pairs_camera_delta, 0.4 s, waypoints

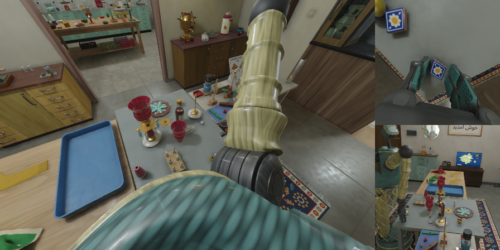R 298 145 911, 0 65 76, 34 -71 61, 47. Base. Head -48 49. Camera 816, 0 -65 -76

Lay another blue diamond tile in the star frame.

position x=+1 y=+1 z=+2 | base forward=+0 left=+0 turn_left=+0.0
